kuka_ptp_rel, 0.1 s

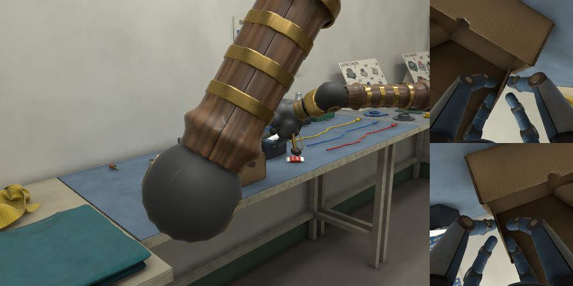R joints 79 40 -129 122 -23 -55 42, 639 -103 142, 87 18 -46, 34 45 82, 32, tips 0 -26 179, 26 0 179, -4 26 179, -26 0 178. L joints 82 38 -129 122 -22 -55 49, 642 109 144, 87 -16 -46, -41 28 -87, 33, tips 0 26 179, 25 0 179, 0 -26 179, -26 0 179. Torso joints 466. Base. Camera -164 712 436, 74 -61 -27, -65 -76 -4

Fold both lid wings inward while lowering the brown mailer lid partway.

R: PTP_REL {A1 -0.41, A2 1.51, A3 -0.15, A4 0.36, A5 0.54, A6 1.02, A7 -2.78}
R: GRIP(28.0)
R: SET_middle({middle_x 1.7, middle_y 0.2, middle_z -0.7})
L: PTP_REL {A1 -0.05, A2 0.04, A3 0.09, A4 0.17, A5 0.12, A6 -0.15, A7 -0.10}
L: GRIP(17.7)
SET_torso({t1 -1.4})
